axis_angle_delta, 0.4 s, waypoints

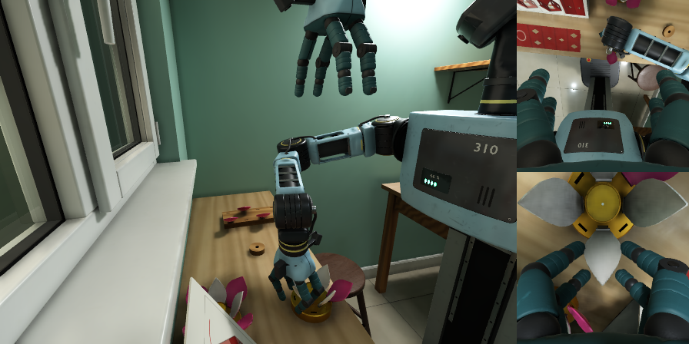R 436 -73 71, -8 -5 -100, -43 90 -1, 37, tips 19 -27 132, 19 27 131, -19 23 130, -19 -23 131. L 411 -28 512, 0 0 -100, 0 -100 0, 112, tips 19 66 131, 19 -66 131, -19 -66 131, -19 66 131. Base. Camera 631 314 498, -27 -92 -30, -96 29 -3

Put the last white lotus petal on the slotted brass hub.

right position: -0.1 -0.1 -1.3; gripper: 2.2; thumb: 0.0 0.3 0.0; index: 0.0 -0.4 -0.1; middle: 0.0 0.0 0.0; ring: 0.0 0.0 0.0
left position: 0.0 0.0 0.0; rotation: 0.96 -0.28 0.00 0.1
